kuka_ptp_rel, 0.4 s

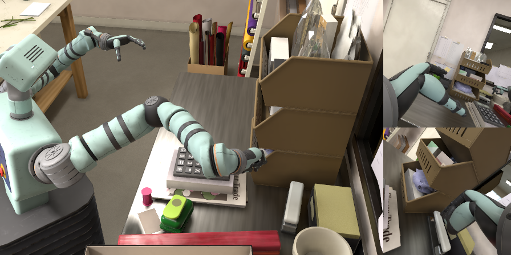R joints 115 30 98 92 88 123 49, 498 -562 169, 37 0 -93, 93 -3 37, 0, tips 18 37 67, 15 40 105, 5 36 63. L joints 57 60 -13 118 101 -45 80, 478 86 254, -8 -97 -25, -94 16 -31, 81, tips 13 10 103, 18 -89 104, 3 -89 105. Torso joints 228. Camera -102 -1097 951, 45 63 -63, 81 -58 0

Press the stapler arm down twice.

R: PTP_REL {A1 -8.93, A2 3.33, A3 0.19, A4 -22.25, A5 19.89, A6 -23.16, A7 26.27}
L: PTP_REL {A1 -0.07, A2 0.00, A3 0.01, A4 0.05, A5 -0.03, A6 0.03, A7 -0.01}
